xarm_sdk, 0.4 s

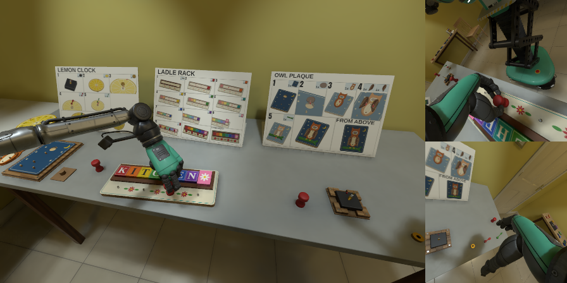R 421 -412 270, -1 0 -100, 69 -72 -1, 96, tips 15 -12 123, 21 106 124, 4 106 125, -13 107 122, -28 104 102. L 443 227 60, 4 2 -100, 59 81 4, 22, tips 15 -28 124, 23 -65 124, 5 -64 124, -10 -42 56, -22 -42 51. Base. Head 11 32. Camera 149 17 495, 76 17 -63, 20 -98 -3
right.set_servo_cartesian([421.4, -412.0, 269.7, -179.6, 0.2, 43.9])
right.set_gripper_position(850)
right.move_thumb(15.0, -12.0, 123.1)
right.move_index(21.1, 105.7, 124.2)
right.move_middle(4.0, 106.3, 125.3)
right.move_ring(-12.5, 106.7, 121.6)
right.move_little(-28.1, 104.4, 102.2)
left.set_servo_cartesian([442.8, 227.2, 59.7, 177.8, 1.2, 143.7])
left.set_gripper_position(192)
left.move_thumb(15.0, -27.8, 124.0)
left.move_index(23.4, -64.8, 124.4)
left.move_middle(5.5, -64.2, 123.5)
left.move_ring(-9.8, -42.5, 55.8)
left.move_little(-22.1, -41.8, 50.7)
base.move(0.0, 0.0, 0.0)
head.move(11.4, 31.6)

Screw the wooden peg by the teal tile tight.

right.set_servo_cartesian([421.1, -411.5, 270.0, -179.6, 0.2, 43.9])
right.move_thumb(14.9, -12.0, 123.1)
left.set_servo_cartesian([442.8, 229.8, 58.8, 178.8, 2.3, 192.0])
left.set_gripper_position(300)
left.move_thumb(15.0, -20.9, 123.6)
left.move_index(23.5, -73.4, 124.9)
left.move_middle(5.5, -73.0, 124.2)
left.move_ring(-9.8, -42.5, 57.8)
left.move_little(-22.1, -40.8, 53.2)
head.move(11.5, 31.5)
